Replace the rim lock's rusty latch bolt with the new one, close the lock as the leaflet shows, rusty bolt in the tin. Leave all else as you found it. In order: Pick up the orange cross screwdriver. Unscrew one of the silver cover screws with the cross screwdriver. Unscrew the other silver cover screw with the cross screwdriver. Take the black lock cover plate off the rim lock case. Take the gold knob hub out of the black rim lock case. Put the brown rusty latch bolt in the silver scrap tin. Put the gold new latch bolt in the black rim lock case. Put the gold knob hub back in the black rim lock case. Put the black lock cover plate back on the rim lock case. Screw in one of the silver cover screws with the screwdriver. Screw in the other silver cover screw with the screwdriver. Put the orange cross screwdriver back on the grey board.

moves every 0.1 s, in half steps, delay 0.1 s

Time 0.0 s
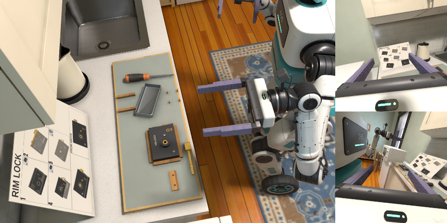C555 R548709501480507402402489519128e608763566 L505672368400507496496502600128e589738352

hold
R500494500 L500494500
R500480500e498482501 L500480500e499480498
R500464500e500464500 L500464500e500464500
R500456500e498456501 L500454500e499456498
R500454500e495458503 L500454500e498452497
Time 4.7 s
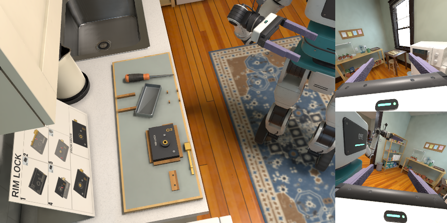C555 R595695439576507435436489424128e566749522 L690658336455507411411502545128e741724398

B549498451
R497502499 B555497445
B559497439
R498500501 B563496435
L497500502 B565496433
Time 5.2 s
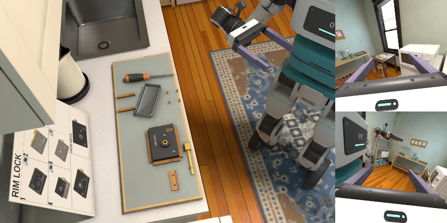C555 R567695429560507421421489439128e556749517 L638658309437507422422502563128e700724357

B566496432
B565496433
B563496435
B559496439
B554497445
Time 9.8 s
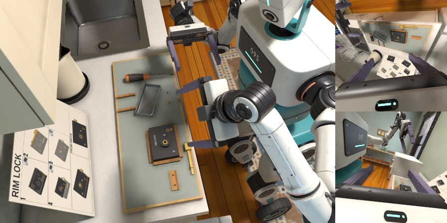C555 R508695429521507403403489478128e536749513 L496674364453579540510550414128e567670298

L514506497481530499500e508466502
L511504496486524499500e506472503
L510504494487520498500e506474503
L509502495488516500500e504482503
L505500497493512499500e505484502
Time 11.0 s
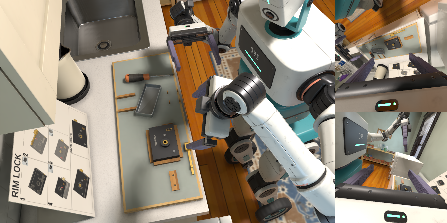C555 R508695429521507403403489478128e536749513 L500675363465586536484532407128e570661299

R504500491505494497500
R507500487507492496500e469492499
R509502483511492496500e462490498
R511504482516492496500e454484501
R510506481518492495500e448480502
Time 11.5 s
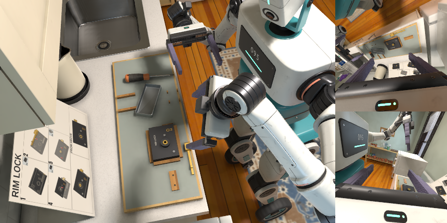C555 R509695425528514405404494471128e526747513 L500675363465586536484532407128e570661299

R509510479521492493500e444476502
R509512479526494492500e437468503
R505516481530496492500
R502520483533498493500
R497526486536502494500
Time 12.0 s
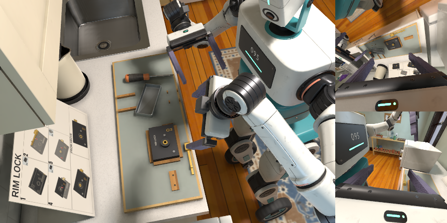C555 R512699419535534413407509466128e509737513 L500676363465586536484532407128e570661299

R492530491539508496500e437440510
R484532495542514497500e440430516
R474534503544520496500e444426515
R465534511544526496500e451424519
R454534517541532500500e459420521
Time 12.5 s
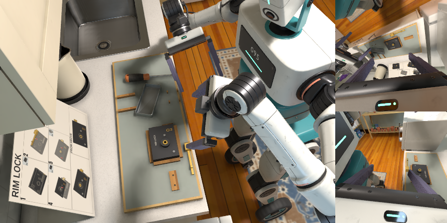C555 R507708418528565429404524484128e493718517 L500676363465586536484532407128e570661299

R446530526539538501500e469420522
R439526534538544502500e476418523
R431520541534548504500e483418523
R428514547531550506500e492422530
R426508556526554506500e501424530
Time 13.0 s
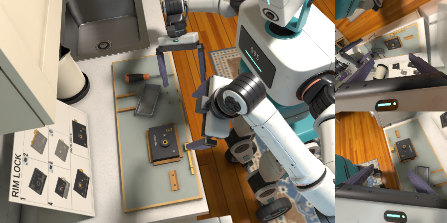C555 R490715427502587451407520532128e487695523 L500676363465586536484532407128e570662299

R426502560522556506500e507432528
R428496564517556506500e512440530
R432490566516556507500e514444529
R439486567512554509500e517448527 Le498498501
R445484565508550509500e522456527
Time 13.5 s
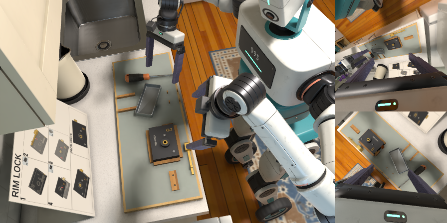C555 R470714444476594474437505578128e490679532 L500675363465586536484532407128e570661299

R451484564505548509500e522468527
R458484560502544508500e522474522
R466486554501540506500e520476519
R471486546501534506500e516482516
R477488541500528504500e516486516
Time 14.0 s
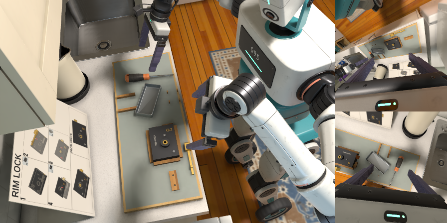C555 R458710460462592490475500597128e496671538 L500676363465586536484532407128e570661299

R482490533500522504500e514486513
R486492524499518503500e509490508
R493496516499512503500
R498498508
hold
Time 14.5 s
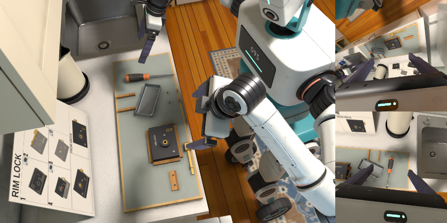C555 R454708468458591497492500600128e498669540 L500675363465586536484532407128e570661299

hold
hold
R512514509500500500480
R524530523500500500460
R537548537500500500460
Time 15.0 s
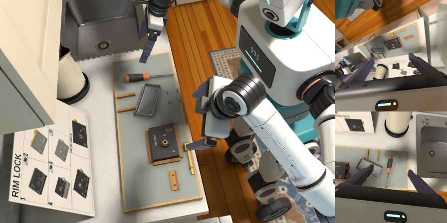C555 R457711470458591497492500600128e501671543 L500676362465586536484532407128e570661299

R543560540500500500460
R531562526500500500460
R508562507499500498460
R480562481501500497465
R459558464
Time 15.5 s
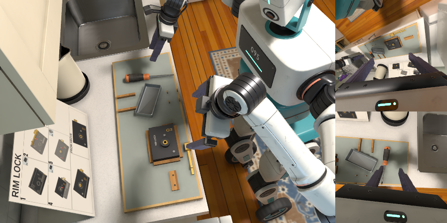C555 R461728474458591497492500600042e508676548 L500675363465586536484532407128e570661299

R460546461500500500500
R469530469
R484514484
hold
hold
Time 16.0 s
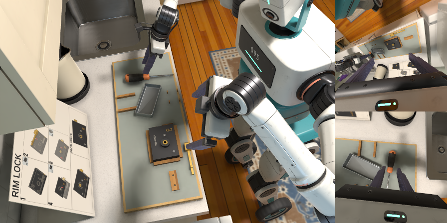C555 R454736468458591497492500600042e500678543 L500676363465586536484532407128e570661299

hold
R497510499
R495522498e499498498 Le498500501
R492538498
R489548497
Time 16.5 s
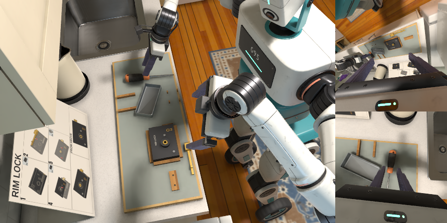C555 R453740467458591497492500600042e500678542 L500676363465586536484532407128e570662299

R492546498
R495536498
R497526499
R500518500
R500510500
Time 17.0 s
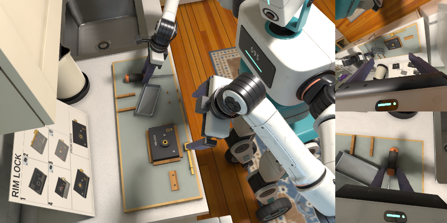C555 R452750467458591497492500600042e499681541 L500675363465586536484532407128e570662299

hold
hold
R500504500500502500460
R500504500500502500460
R500504500500500500460
hold
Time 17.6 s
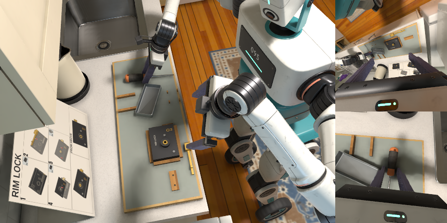C555 R452750467457590497493500600042e499681541 L500676363465586536484532407128e570662299

hold
R500504500501500497473
hold
R500504500500500500500
L500500500
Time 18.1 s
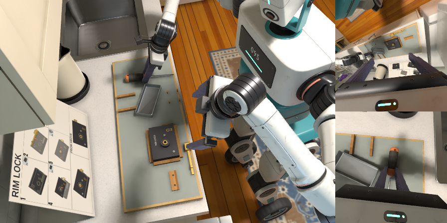C555 R452750467458591497493500600027e499681541 L500676363465586536484532407128e570662299

hold
hold
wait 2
R500486500 L497500502
R500464500500498500500 L491502505500500500493
R499442489497492502500 L485502511
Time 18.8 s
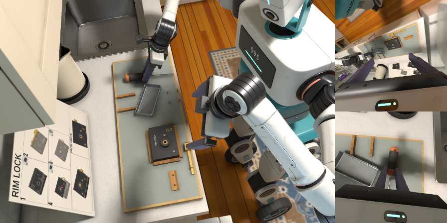C555 R452746467458591496492500600027e499681542 L499676363465586536484532407128e569661299

R502434476493484504500 L481504515500500500484
R503444452486468508500 L474504519
R503460432481454511500 L469506522500500500475
R504466422478448515500 L466506526
R507468418477446516500 L464506525500500500491
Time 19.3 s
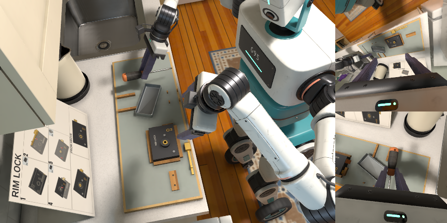C555 R453732452456585470459511591027e503679545 L492677369465587536484532407103e561660302

R507468418476446518500 L464506525
R508466420473448522500 L466506526500500500491
R508464420474450526500e508500507 L466506526e477492516
R509464422475452528500 L466506526499500503491
R509464422474454531500 L464504525
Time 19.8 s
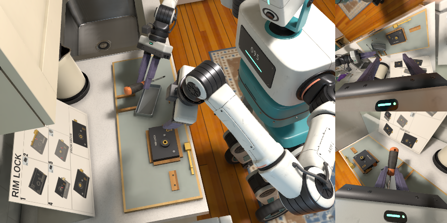C555 R455723430464564432419514557027e505680546 L482679376466587536483532407076e553658307

R509464422470456533500 L464506525500500500491
R511464422470458536500 L466506526
R512464424471462537500 L468504525501500502493
R511466434472468536500 L474504519
R509470442473474534500e480550477 L482504513
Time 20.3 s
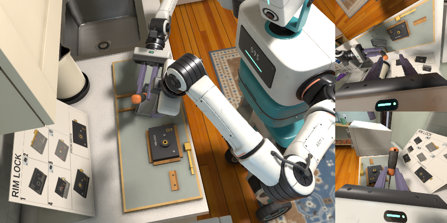C555 R459713409479532408402494520027e500685542 L473680382466587536483532407060e545658313

R508470445475478533500e485582469 L487502510
R509470442473478534500e490606458 L491500508
R509468442471476535500e495616446 L493500504
R509470451474480531500 L497502502
R507476464480486525500
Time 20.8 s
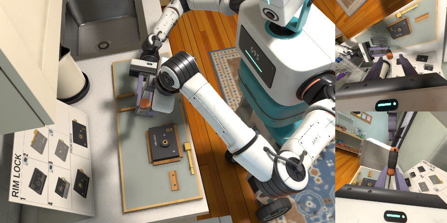C555 R461705394494504400405468504027e497711529 L471681384465587536483532407060e543657315

R504486479488492516500
hold
R502500499498500501500
hold
hold
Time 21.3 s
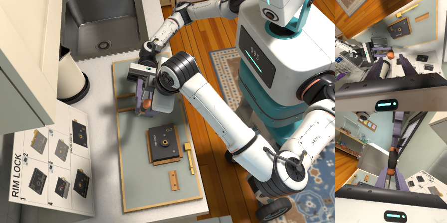C555 R461703392498498400408462503027e497717525 L471680384465586536483532407060e543657315

hold
hold
L492516507
L484536516499500498500
L477558524
L473566529
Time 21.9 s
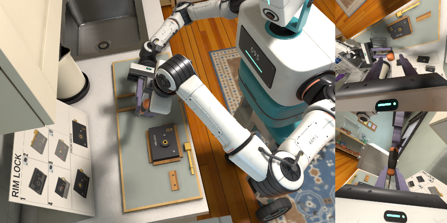C555 R462703391498498400408462503027e497717525 L468688387466587536483532407060e540660316

L477558524
L484540516500500500500
L493520508
hold
L500500500
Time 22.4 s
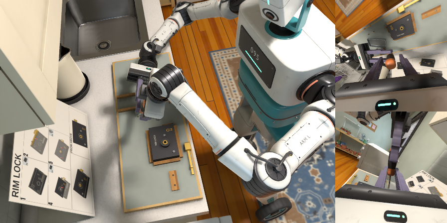C555 R462703391498498400408462503027e497717525 L464697391466587536484532407060e537665318

L500500500500500500460
L500500500500500500460
L500500500500500500460
L500498500500500500460
L499500498500500500471
L499500498
